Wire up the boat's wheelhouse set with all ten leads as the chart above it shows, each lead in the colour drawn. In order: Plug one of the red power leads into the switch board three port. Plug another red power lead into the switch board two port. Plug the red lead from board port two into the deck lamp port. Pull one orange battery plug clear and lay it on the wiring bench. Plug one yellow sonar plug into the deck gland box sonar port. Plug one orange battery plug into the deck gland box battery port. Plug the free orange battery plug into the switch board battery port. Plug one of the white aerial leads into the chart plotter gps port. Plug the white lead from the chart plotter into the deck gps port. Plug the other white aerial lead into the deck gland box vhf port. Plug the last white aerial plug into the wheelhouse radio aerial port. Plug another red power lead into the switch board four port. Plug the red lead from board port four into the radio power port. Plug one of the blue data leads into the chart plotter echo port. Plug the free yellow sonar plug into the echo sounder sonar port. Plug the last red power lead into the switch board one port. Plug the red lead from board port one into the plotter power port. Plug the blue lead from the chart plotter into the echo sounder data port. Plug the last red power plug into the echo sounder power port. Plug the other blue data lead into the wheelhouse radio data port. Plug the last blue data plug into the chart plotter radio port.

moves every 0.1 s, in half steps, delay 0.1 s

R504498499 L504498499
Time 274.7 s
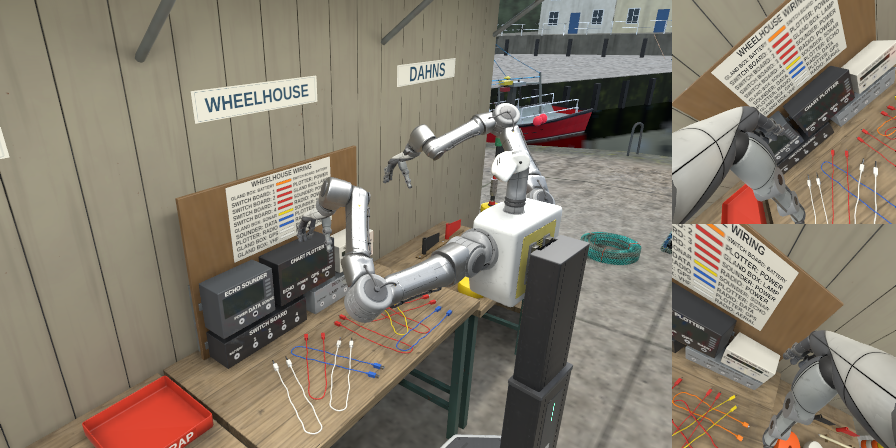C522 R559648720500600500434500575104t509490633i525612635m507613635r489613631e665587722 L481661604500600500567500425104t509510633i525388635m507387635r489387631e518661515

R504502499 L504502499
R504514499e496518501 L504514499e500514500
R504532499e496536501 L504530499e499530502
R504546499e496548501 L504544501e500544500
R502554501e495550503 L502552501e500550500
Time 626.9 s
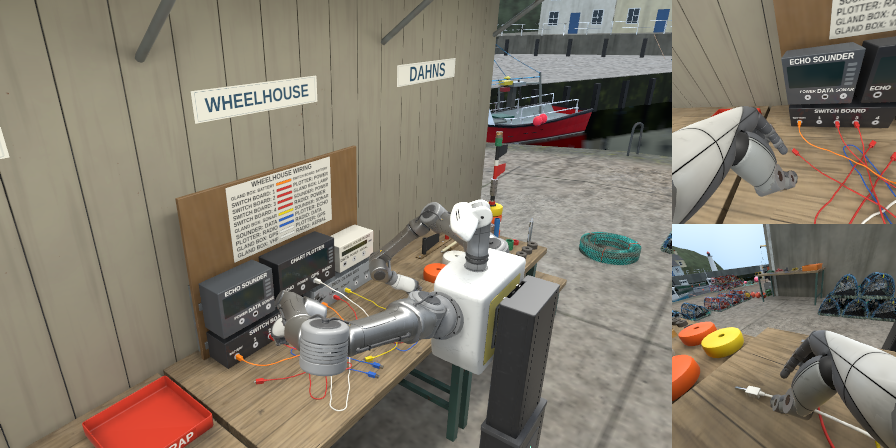C522 R580776718531577556587500451016t515528634i517574635m507547580r489543571e599681702 L458728564512591541596499474016t515472634i516426636m506453580r489457571e491653456

R522516532500498500500
R533526548e510512503
R536530553500498500500
R529530542
R519530527t500502500
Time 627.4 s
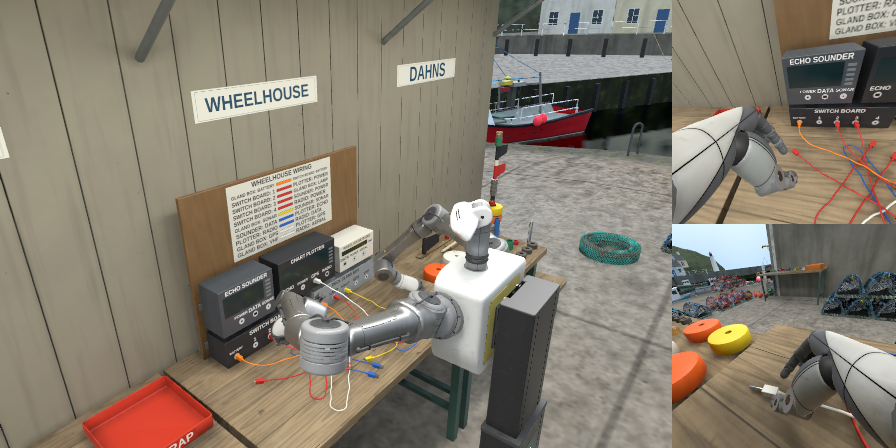C522 R587783728531577556588500452016t515528634i517574635m507547580r489543571e602685703 L458728564512591541596500474016t515472634i516426636m506453580r489457571e491653456

R509526513t501505500i500496500
R505522504t501505500i500493500
Rt501505500i500491500
R502502499t501504500i500496500
Rt500504500i500496500
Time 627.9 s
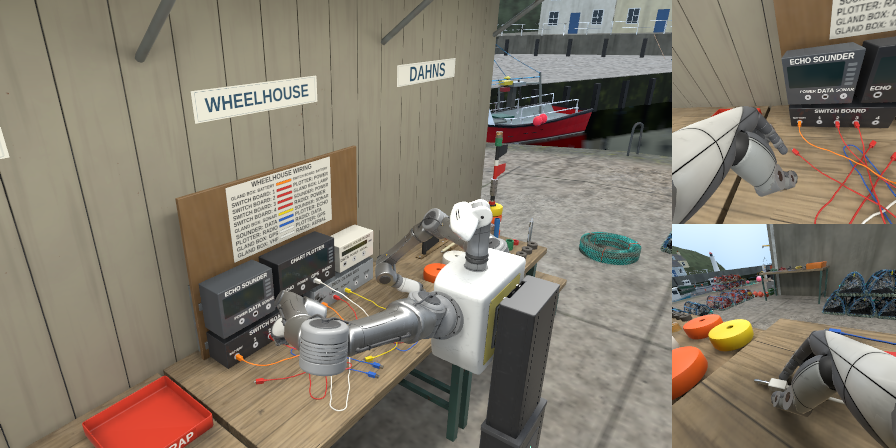C522 R587787730531576557588500452007t516533635i517566635m507547580r489543571e601688702 L458728564512591541596499474016t515472634i516426636m506453580r489457571e491653456

Rt500505499i500496499
Rt502517494i503483494m500500498r500500498
Rt503531487i505472487m500500496r500500497
R504494499t504535484i507468483r500500497
R502486499t504533485m500500497r500500497
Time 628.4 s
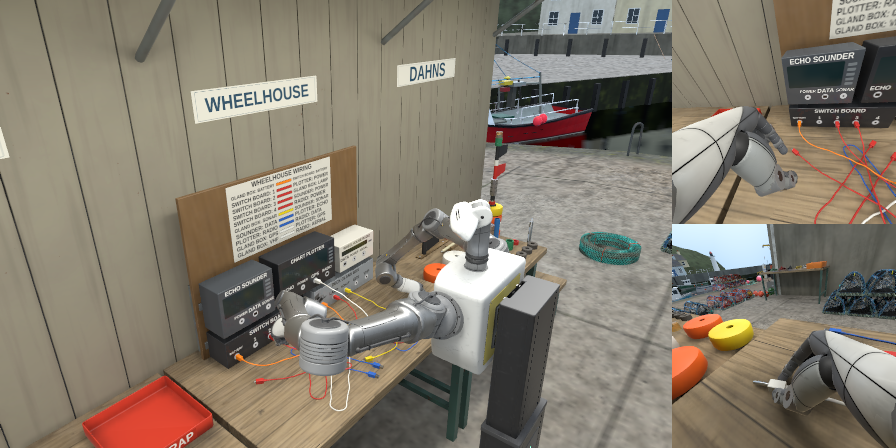C522 R588787730530577557588500453001t517538633i518563635m507548577r489543569e602688702 L458728564512591541596499474016t515472634i516426636m506453580r489457571e491653456

R502472501t502524490i504475489m500500497r500500497
R502462501t501516495i503483494m500500497r500500497
R502456499t501516495m500500497r500500497
R501460498t501516494m500500497r500501497
R501474498t501517494m500500497r500501497
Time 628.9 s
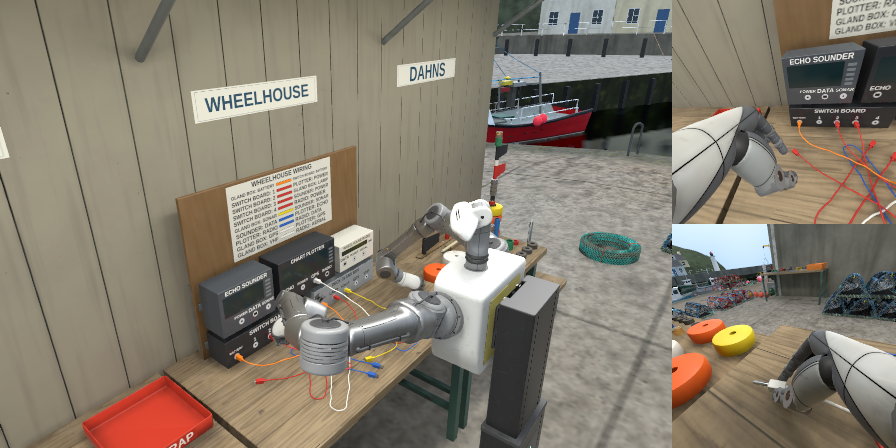C522 R587778730530577557588500453002t516537634i517562635m507548573r489544564e604681703 L458728564512591541596500474016t515472634i516426636m506453580r489457571e491653456

Rt502518494m500500497r500501497
Rt501517494m500500497r500501498
Rt501517494m500500497
R500496500500498500500t501517494m500501498r500502499
R484488499500484500500t501517494
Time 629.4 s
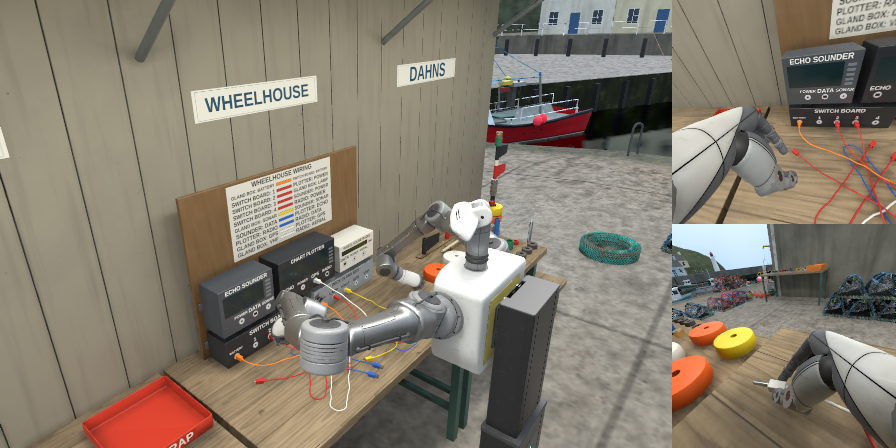C522 R587777730530577557588500453002t516537634i517563635m507548569r489545561e604681703 L458728564512591541596499474016t515472634i516426636m506453580r489457571e491653456

R465480498500470500500t501517494
R447472496500456500500t501517494
R434466497500448500500t501517494
R428462497500444500500t501517494
R429464499502442501500t501517494
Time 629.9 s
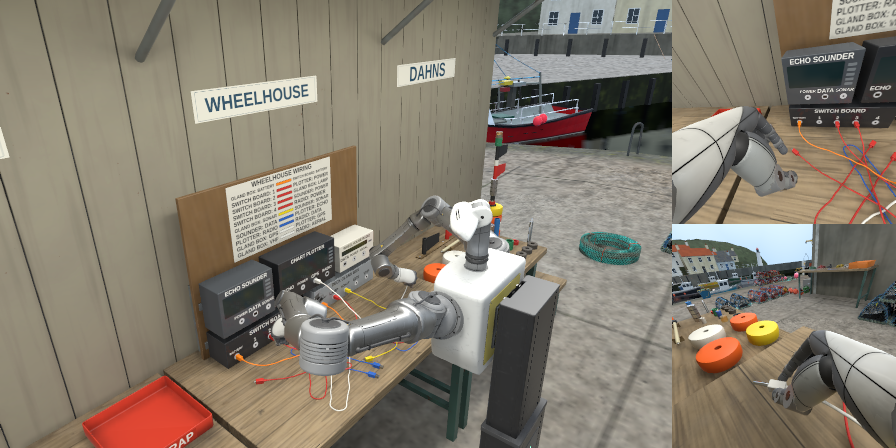C522 R571770730506577564600500491003t516537634i517563635m507549568r489547560e598672701 L458728564512591541596499474016t515472634i516426636m506453580r489457571e491653456

R430476502502442501500t501517494
R430492502500442500500t501517494
R429510501500442500500t502521492i504479491e471492487
R429524501499442502500t503525490i505475489e469498486
R428530503499442502500t503529488i504472486e474508490
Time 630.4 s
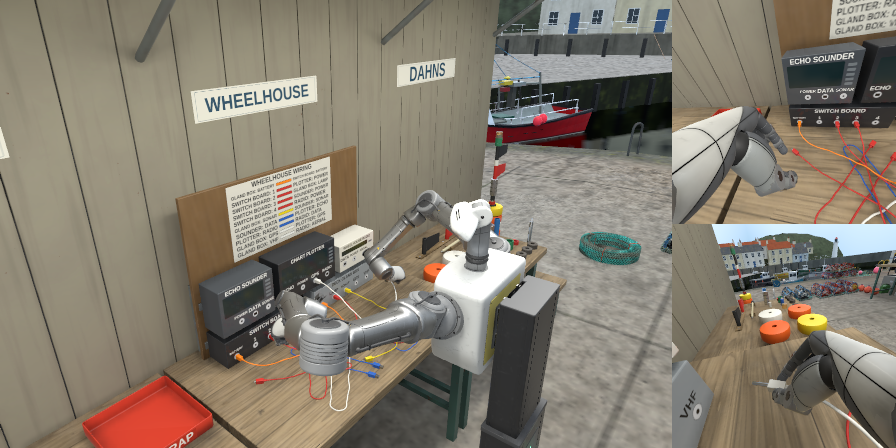C522 R550770731472577558590500543002t516537634i520562635m507549568r489547560e591667698 L458728564512591541596499474016t515472634i516426636m506453580r489457571e491653456

R432530504500444500500t504532485i504468483
R435532507500450500500t504536482i507465480
R441532513499460502500t505538481i508464479
R455528518499476502500t505537481
R471522520t505537481
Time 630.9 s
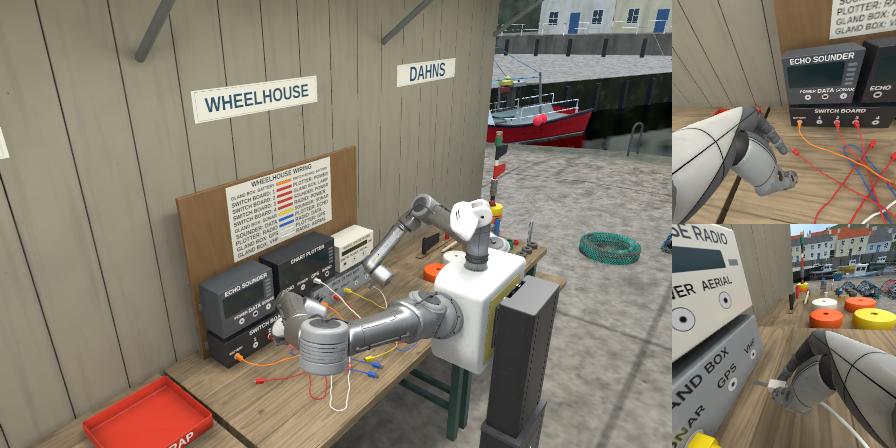C522 R534777732453577544568500574001t517538634i517562635m507549568r489547560e588670696 L458728564512591541596499474016t515472634i516426636m506453580r489457571e491653456

R488514513t505537481
R498504506t505537482
Rt503530487i506469484m500500499
Rt502523491i504476489m500500498r499501498
R502498501t501516495i503483493r499501499
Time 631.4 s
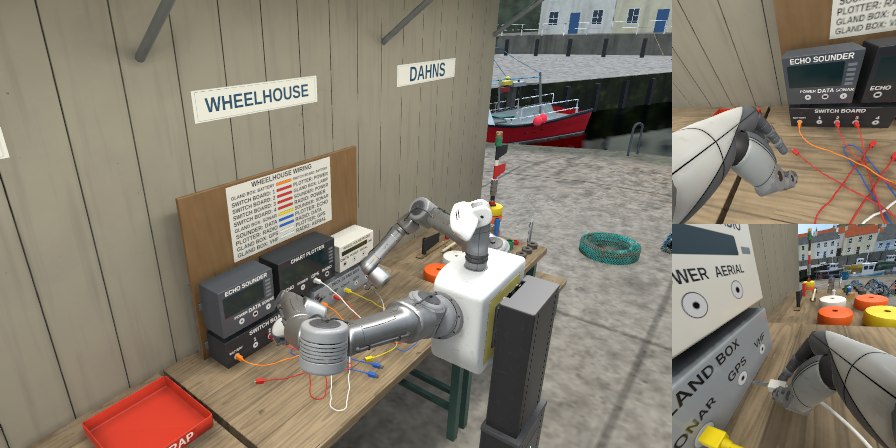C522 R531780734452577543567500575002t516538634i519562635m507549567r489547560e586673696 L458728564512591541596500474016t515472634i516426636m506453580r489457571e491653456

R496500505t501516495
R490500512501504502500t502516495m500500501r500500501
R487500515t502518494
R487498515502504501500t502518494
R490498512t502518494i503484494r500499500
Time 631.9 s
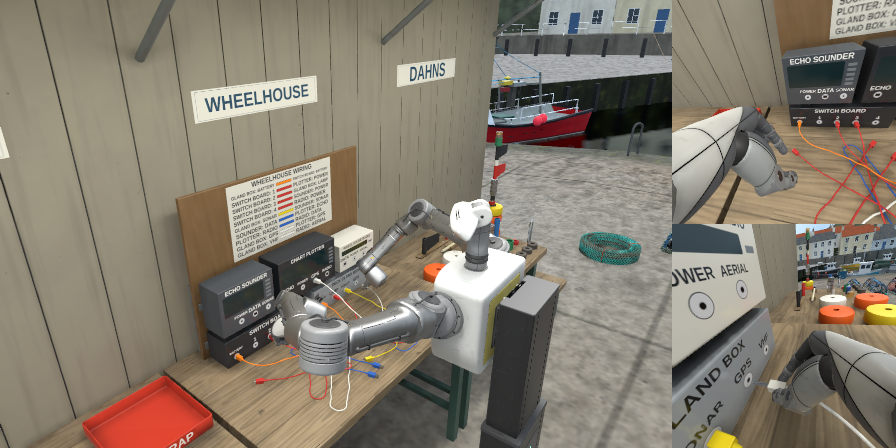C522 R527780737452576544568500573003t516536634i517562635m507549567r489547560e584675695 L458728564512591541596499474016t515472634i516426636m506453580r489457571e491653456

R493498510t502518494
R496498507t502518494
R496498507t502518494
Rt502518494
hold
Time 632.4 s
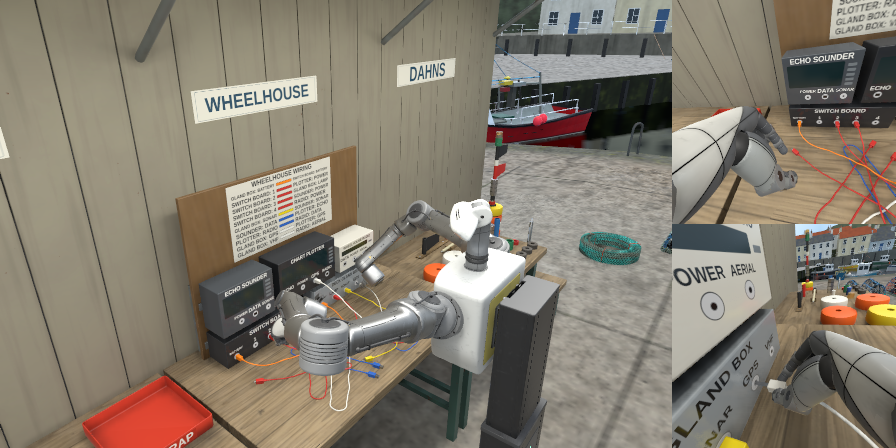C522 R526780739453576545569500573003t516537634i518562635m507549567r489546560e584676695 L458728564512591541596499474016t515472634i516426636m506453580r489457571e491653456

hold
R499498504t502517495i502484494
R494498506t502515495i502486494
R491498508t502514495i502487495
R493498508t501510497i501490497
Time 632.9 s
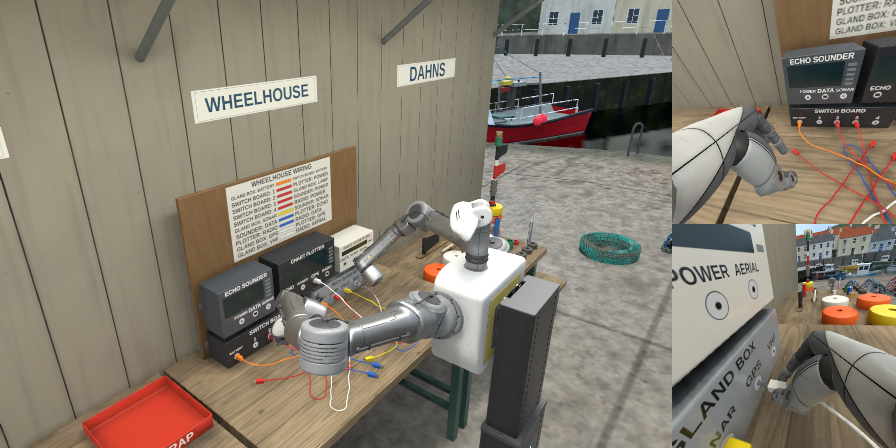C522 R524780740453576545569500573003t516537634i518562635m507549567r489546560e583677695 L458728564512591541596500474016t515472634i516426636m506453580r489457571e491653456

Rt500504499i500497499
R498500506t500499500i500500501
R499500504i501500500
Rt500499500i500500499
Rt500499500i500500499
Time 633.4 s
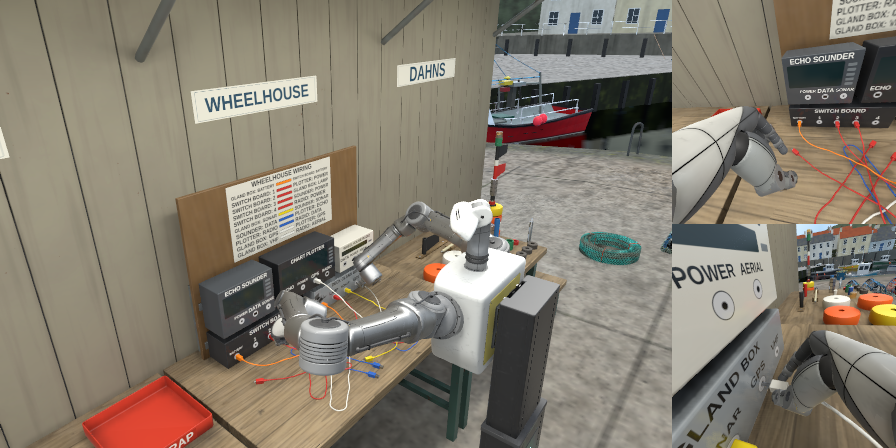C522 R523780741453576545569500573006t516535634i518564636m507549567r489546560e583677694 L458728564512591541596499474016t515472634i516426636m506453580r489457571e491653456

Rt499497500i499503499
Ri500503500
hold
Ri500502501m500499505r500498504
Rm500499504r500499505
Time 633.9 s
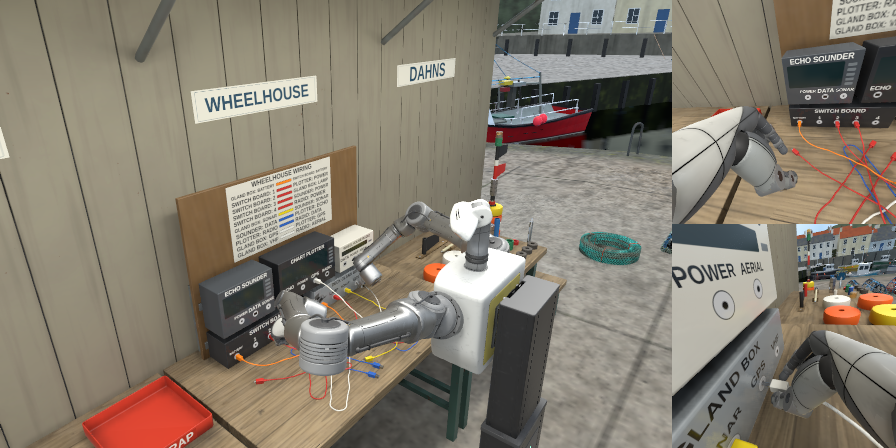C522 R523780741453576545569500573010t515532634i517568635m507549568r489546560e583677694 L458728564512591541596499474016t515472634i516426636m506453580r489457571e491653456

Ri499501500m500499508r500500507
Ri499501500m499500504r501499506
R505498497r501499505
R507498496m500500502r500498504
R513498491498498499500
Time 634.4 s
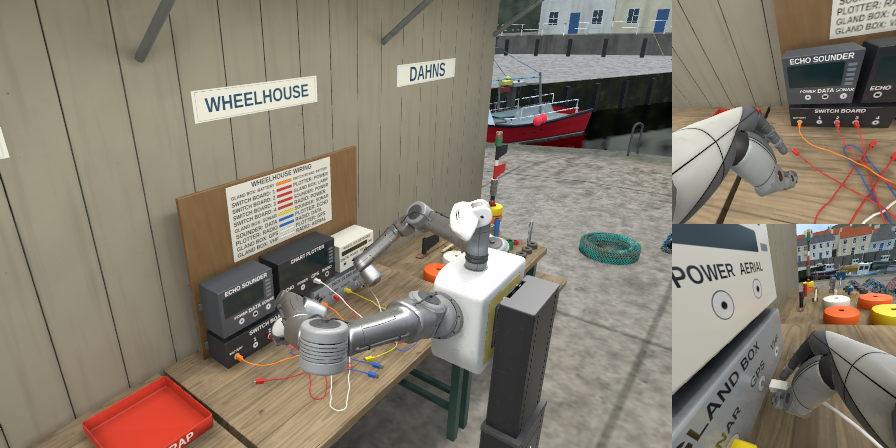C522 R524780741453576545569500573011t515532634i516570635m507548575r489544570e583677695 L458728564512591541596499474016t515472634i516426636m506453580r489457571e491653456

R519500485498496499500t500501500i500498500m500500506
R522500484498494499500t501505500i501495500r500500501
R519500487i501495500
R510500495500498500500i501495500m500500501
R505500497t500504500i500495500
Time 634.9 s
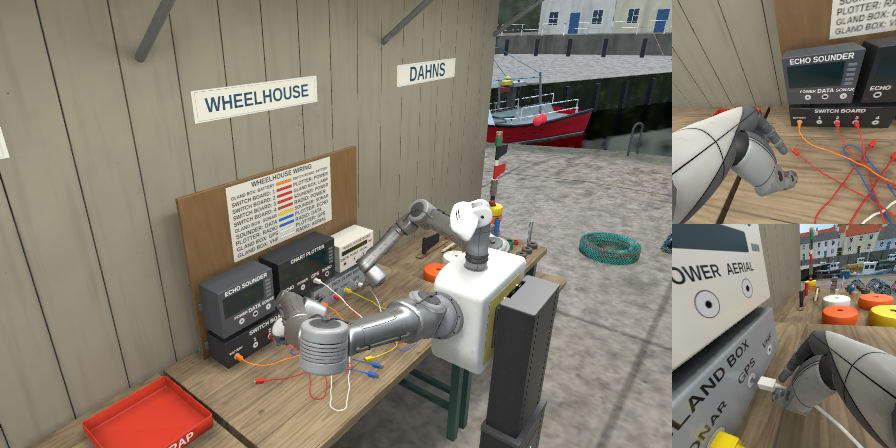C522 R527780737452577542566500575004t516536634i517565636m507547581r489543571e585675696 L458728564512591541596500474016t515472634i516426636m506453580r489457571e491653456

Ri500495500
Rt500504500i500495500
Rt501504500i501494500
R502498501t501504500
R499498504t500505499i501493498m500500499
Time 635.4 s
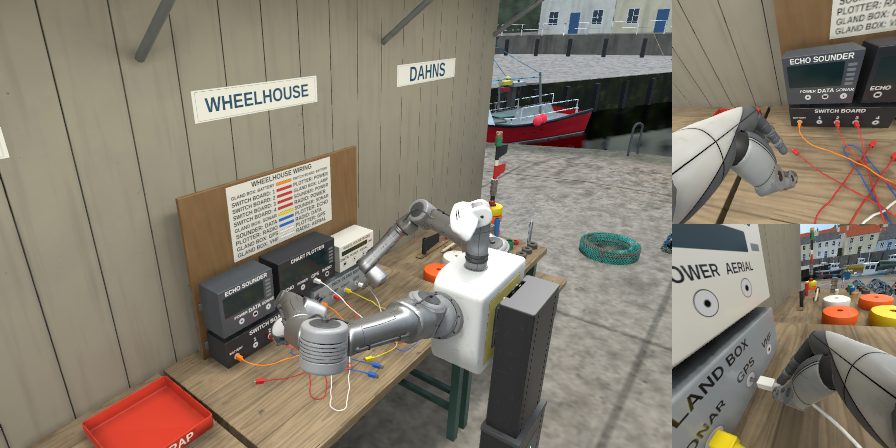C522 R528780737452577543566500575000t517540635i517559637m507547581r489543571e585675696 L458728564512591541596499474016t515472634i516426636m506453580r489457571e491653456

R493498508t502517494i503481493m500500497r500500497
R488500513t503528489i505471487m500500496
R485500514t503530487i506469485r500500497
R482498518t503530487m500500497r500500497
R477500520t504530487m500500497r500500497e486508491
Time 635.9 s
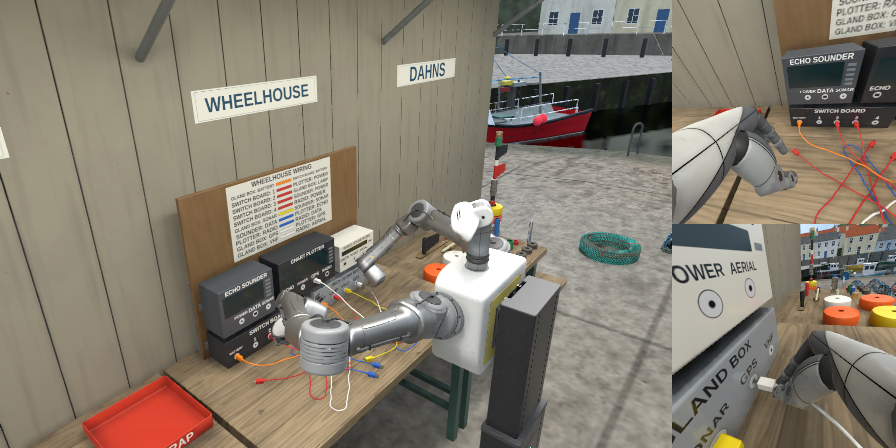C522 R526780739452577542566500575000t517541635i518557636m507547576r489543568e585676695 L459728564511591541596500474016t515472634i516426636m506453580r489457571e490653456

R480500519t503529487m500500497r500500497
R483500514t503529487m500500497r500501497
R486500512t503530487m500500497r500501497
R486500512t503529487m500500497r500501497
Rt503529487m500500497r500501497
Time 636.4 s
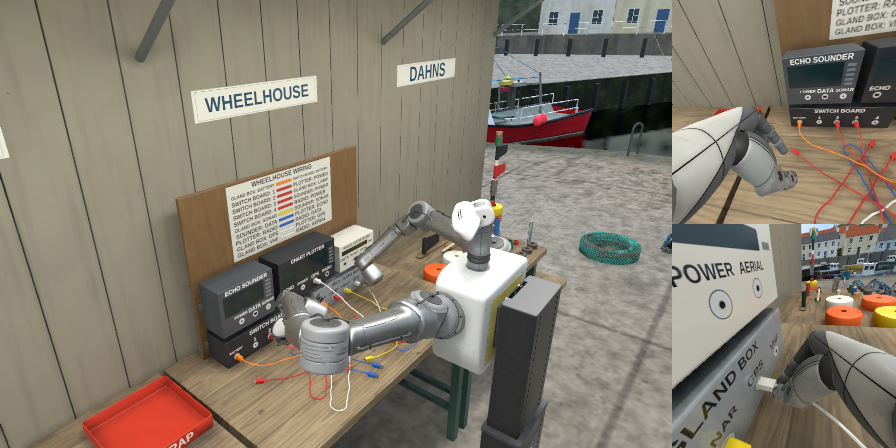C522 R524780741452577542566500575000t517541634i518558636m507547571r489545563e583677695 L459728564511591541596500474016t515472634i516426636m506453580r489457571e490652457

Rt503529487m500500497
Rt503529487
R494500506t502519492i504480491m500500501r500500502
R499500502t499501498i500500498m500500506r500499506
R502500501t498488500i499515500m500500510r500498509
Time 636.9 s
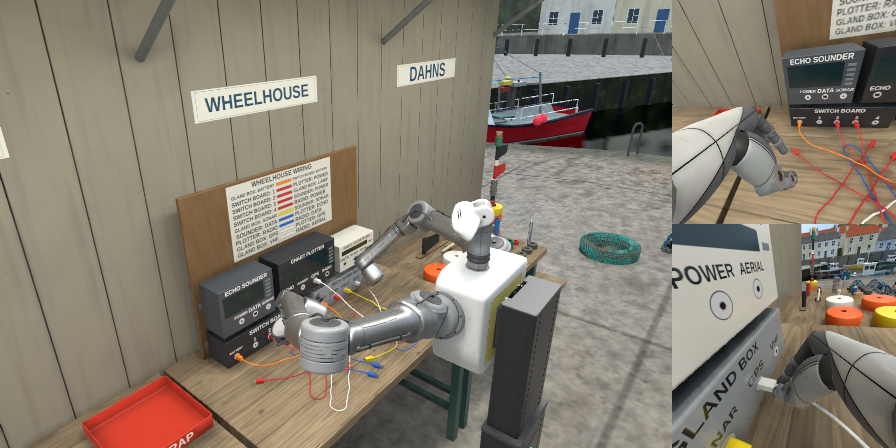C522 R524780741452577542566500575000t517541634i517559636m507547571r489545563e583676695 L458728564512591541596499474016t515472634i516426636m506453580r489457571e490652457

Rt498486500i499516499
Rt498485500i499516499m500500506r500499505
R505494497t499494500i499507499m500500502
R508486494t500499500i500501500
R513476491i500498501
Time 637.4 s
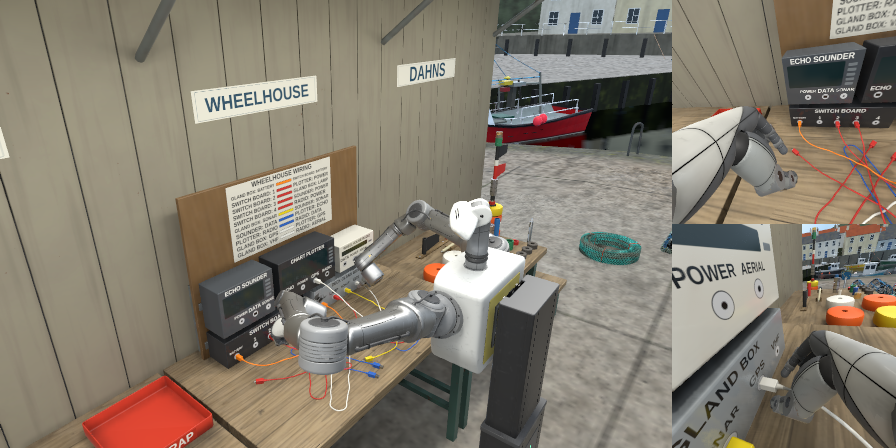C522 R524779740452577542566500575019t515527634i516575635m507547580r489543571e584675695 L458728564512591541596500474016t515472634i516426636m506453580r489457571e490652456

R522466484
R533460475
R545452463
R553442456
R550424459
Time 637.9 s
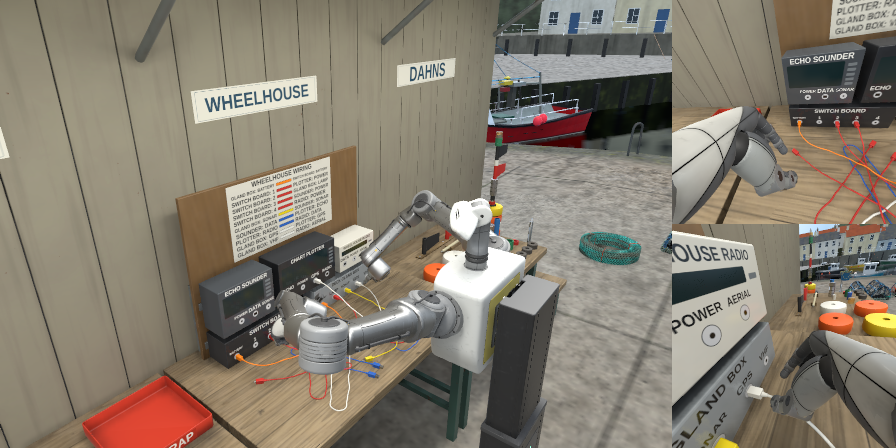C522 R532769734451576542566500575017t515528634i517574636m507547580r489543571e589666697 L458728564512591541596499474016t515472634i516426636m506453580r489457571e490652456

R539406468
R531394474e564432503
R528392477e565436499
R524404482e556444496
R519422487e540454493
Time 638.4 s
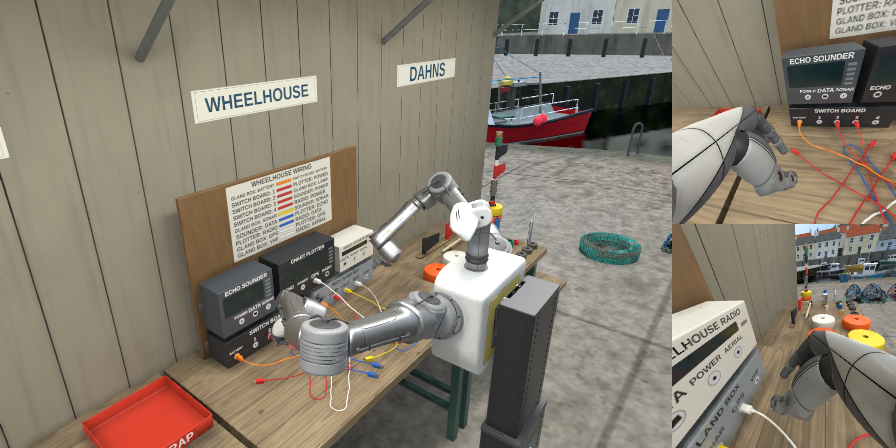C522 R541742726451576542566500575017t515528634i517574636m507547580r489543571e607645697 L458728564512591541596499474016t515472634i516426636m506453580r489457571e491653456

R511456493
R505484497
hold
R502500501
B500501500
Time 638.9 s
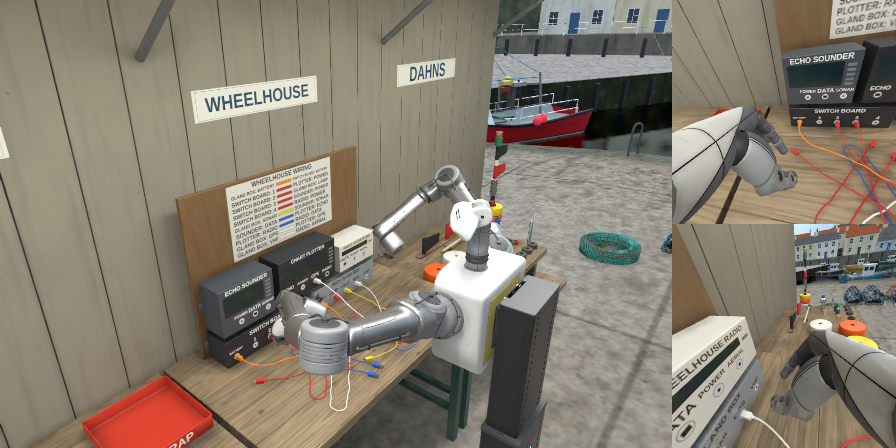C522 R542736725452577542566500575017t515528634i517574636m507547580r489543571e610641696 L458728564512591541596499474016t515472634i516426636m506453580r489457571e490653456

B500509500
B500523500
B501538499
B501547499
B501551499
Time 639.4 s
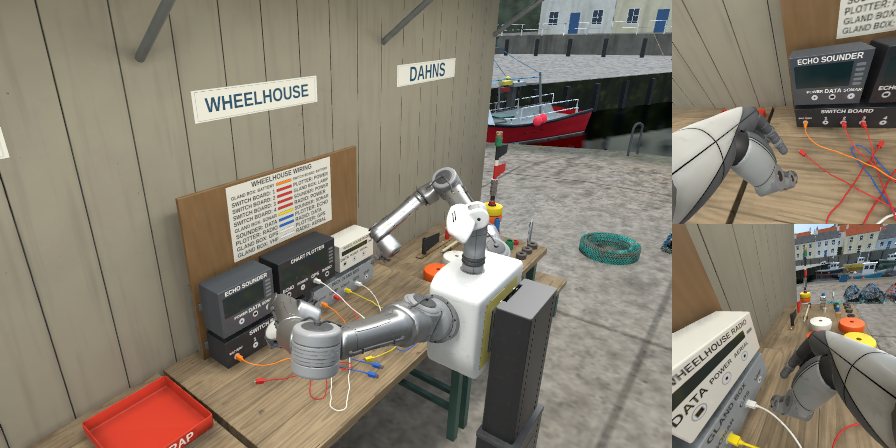C522 R534737715452577542566500575017t515528634i517574636m507547580r489543571e601641686 L450728555511591540596500474016t515472634i516426636m506453580r489457571e481653446

B501548500
B501538499
B500522500
hold
hold
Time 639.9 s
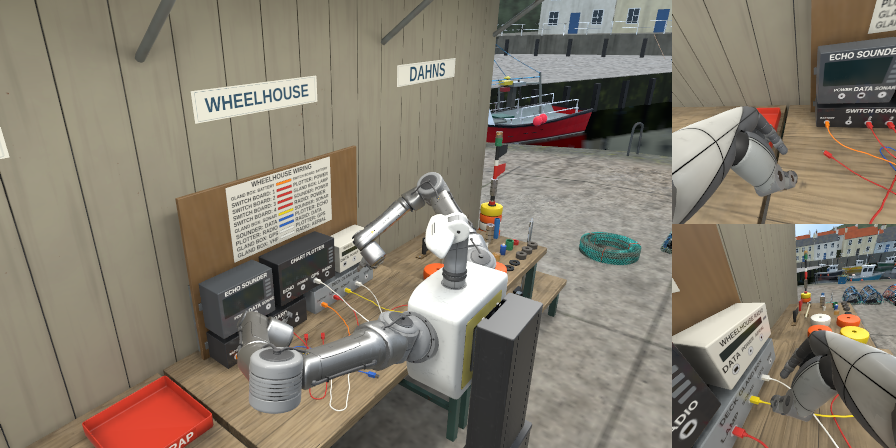C522 R522736702452577543566500575017t515528634i517574636m507547580r489543571e591642674 L438729542512590541596499473016t515472634i516426636m506453580r489457571e470653434

hold
hold
hold
hold
hold
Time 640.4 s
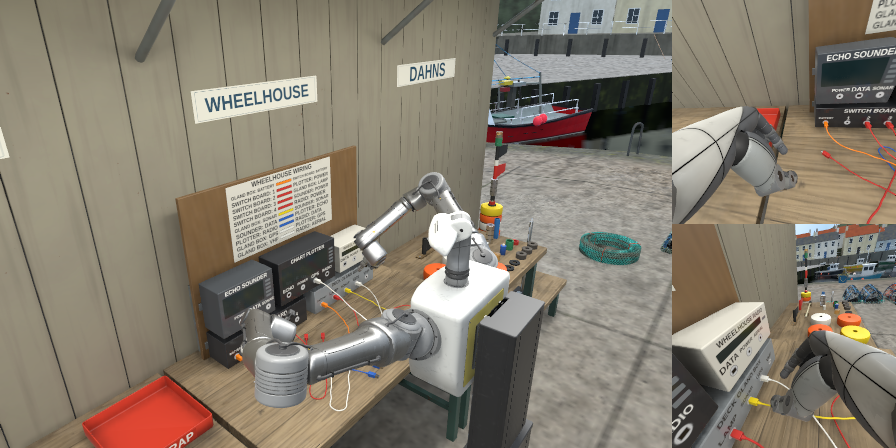C522 R523736702452577543566500575017t515528634i517574636m507547580r489543571e590641674 L438729542512591541596499474016t515472634i516426636m506453580r489457571e470653434

hold
hold
R496500472500510500500
R488500438500522500500
R479504410500530500500
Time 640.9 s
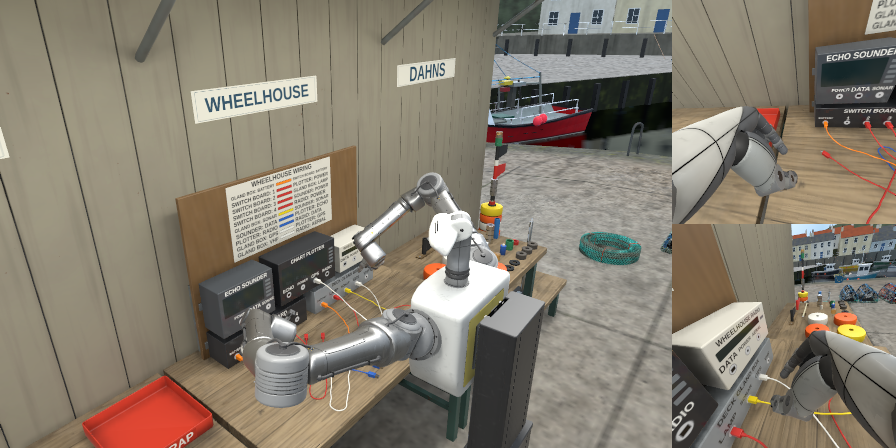C522 R522737697455577546572500570017t515528634i517574636m507547580r489543571e584642673 L439728543512591540596500474016t515472634i516426636m506453580r489457571e470653434

R474512394500536500500
R474520387500540500500
R476524388500540500500e388542457
R477526390498538499500e397548454
R477528390498538499500e399540442
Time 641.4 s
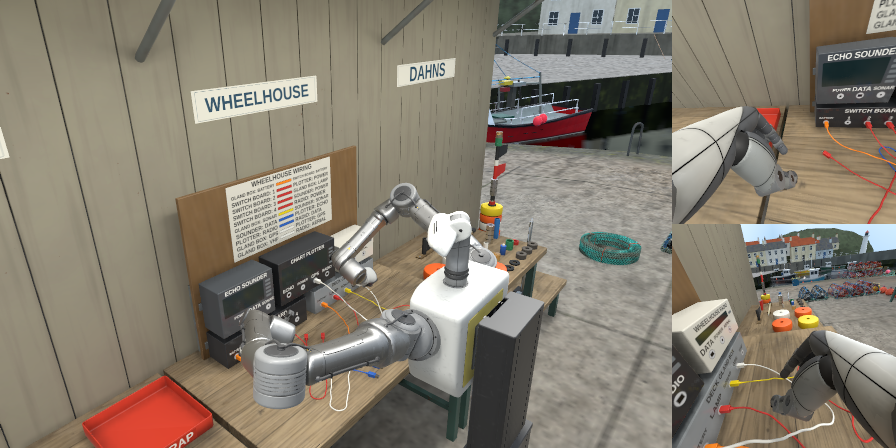C522 R516741669473576559591500542017t515528634i517574636m507547580r489543571e558651663 L438728542512591541596499473016t515472634i516426636m506453580r489457571e470653434

R477530390500538500500e402536432
R475530390500540500500e406532423
R476532392498538501500e418536425
R477536397498538501500e432548435
R481552413498532501500
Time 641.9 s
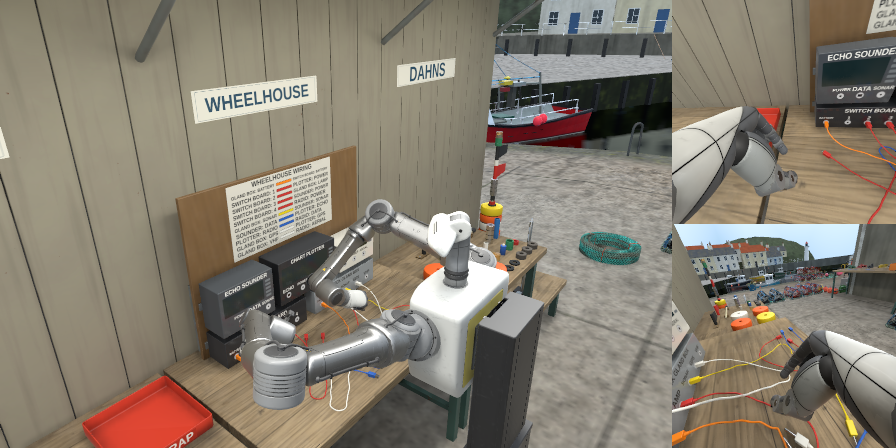C522 R509750641494576564600500509017t515528634i517574636m507547580r489543571e535660645 L438728542512591541596499474016t515472634i516426636m506453580r489457571e470653434

R484572428500526500500
R489590440500522500500
R491596449498518501500
R492586458498514501500
R495566467499510502500
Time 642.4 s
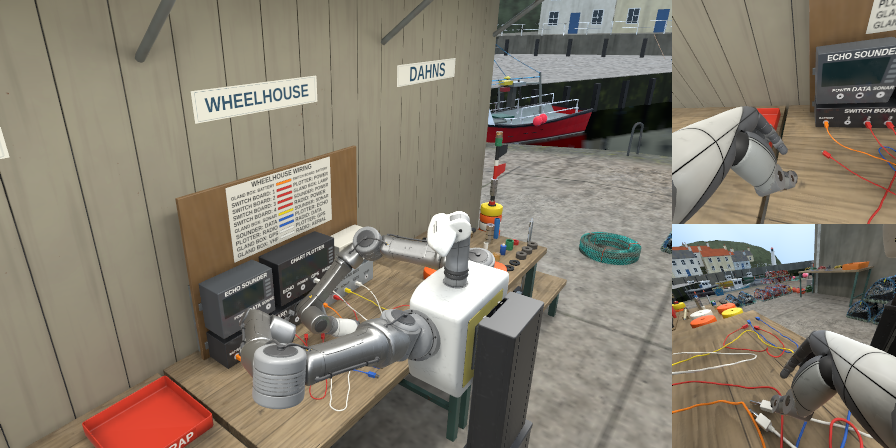C522 R506771626508576564599499489017t515528634i517574636m507547580r489543571e526683635 L438728542512591541596499473016t515472634i516426636m506453580r489457571e470653434

R500536481499506502500
R502512492
hold
hold
R508504521499496502500i500498500
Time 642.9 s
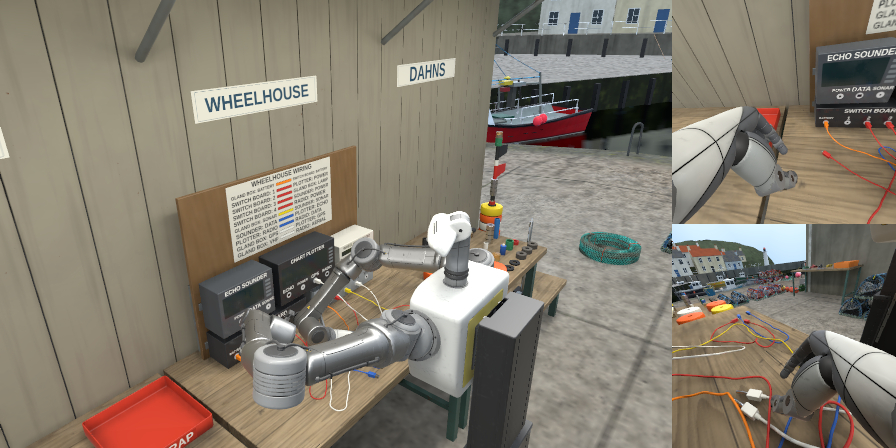C522 R505776624509577564599500486017t515528634i517574636m507547580r489543571e525687632 L438728542512591541596500473016t515472634i516426636m506453580r489457571e470653434

R512510543499494502500t500501500i500499500
R514518557500492500500t501510498i501489497m500500499r500501499
R513526559500492500500t500501500i500498500m500500501r500501500
R510534541500494500500t500501500i499499500
R506534523t500511497i501490497m500500499r500500499
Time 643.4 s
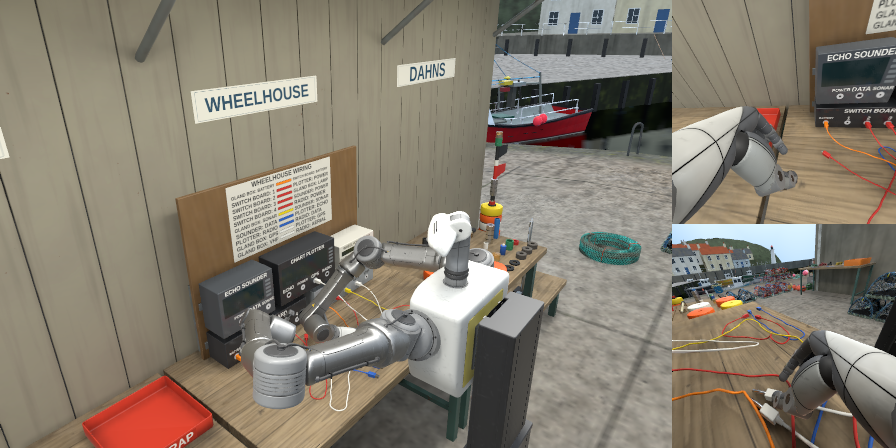C522 R508782636505577564600500492011t515531634i517569635m507547580r489544571e528689638 L438728543512591541596500473016t515472634i516426636m506453580r489457571e470653434

R504530507t500499500i500501500m499500500r500499500
R503522503t499501500i500498500
R499512502t499499501i500500501m500500499r500500499
R499506502t500504500i501495499m500500497r500501498
R500500500t500506499i501494498r500501497
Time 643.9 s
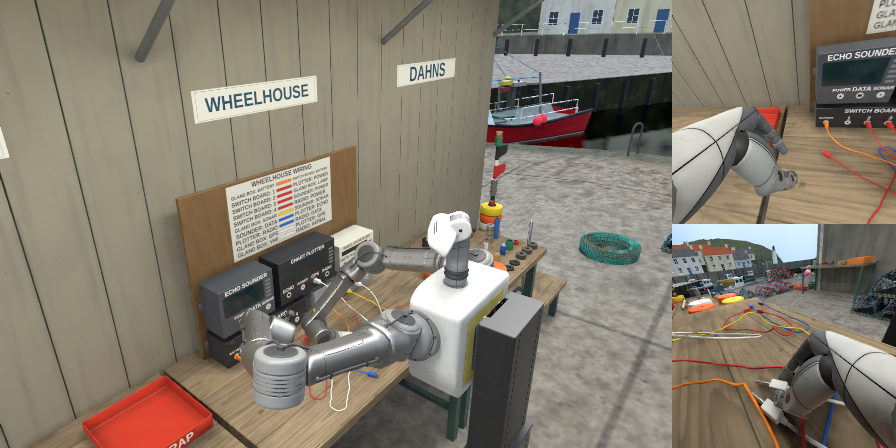C522 R507788637505577564600500492004t516535633i517564634m507547579r489544570e528693637 L438728542512591541596499473016t515472634i516426636m506453580r489457571e470653434

Rt500507498i501492498m500500497r500500497
Rt500508498i501492498m500500497r500500497
Rt500509498i501491498m500500497r500500497
Rt500511497i501490497m500500497r500501497
Rt501512497i502488496m500500497
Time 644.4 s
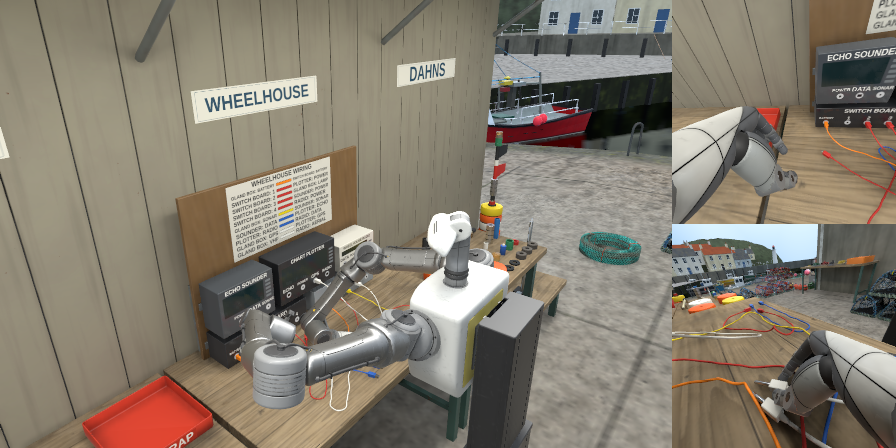C522 R507788637505577564600500492003t516536633i517563635m507548574r489544565e528693637 L438728542512591541596499473016t515472634i516426636m506453580r489457571e470653434

R502494499506500500500t501514496i502486495m500500497r500501498
R502484499513500500500t501515496i502485495m500500497r500501498
R501472496526500497500t501516495i502484494m500500497r500501498
R501464496539500497500t501518494i503483494r500501498
R502462494540500498500t501519493i503482493m500501498r500501498
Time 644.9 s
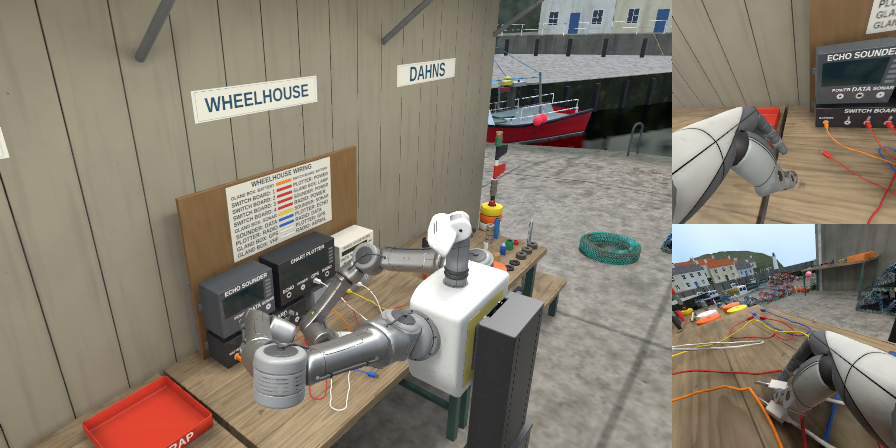C522 R507782637506564577600500493002t516537634i517562635m507548570r489546562e525692631 L438728542512591541596499473016t515472634i516426636m506453580r489457571e470653434

R504466495536500498500t501518494i503483494m500501498
R502480499521500498500t501518494i503483493
R502492501508500500500t501517494
Rt501518494
Rt501518494
